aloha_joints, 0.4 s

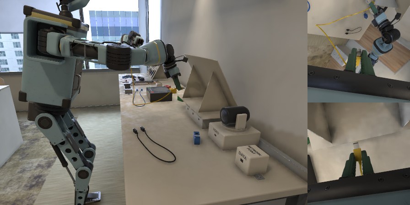R joints 92 34 -80 80 -116 76 -133, 633 -221 165, 38 0 -93, -1 -100 0, 15. L joints 78 42 -50 110 103 -61 -99, 457 51 334, 7 -86 -50, 35 -45 82, 12. Torso joints 489. Base. Camera 304 -1206 417, 18 93 -31, 98 -19 -1
[1.358, 0.725, -0.878, 1.927, 1.802, -1.070, -1.725, 0.11, 1.610, 0.596, -1.389, 1.391, -2.030, 1.328, -2.326, 0.14, 0.489, 0.000, 0.000, 0.000]

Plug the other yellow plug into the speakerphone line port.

[1.307, 0.655, -0.913, 1.815, 1.755, -1.044, -1.823, 0.00, 1.541, 0.590, -1.411, 1.314, -2.053, 1.232, -2.374, 0.00, 0.489, 0.000, 0.000, 0.000]
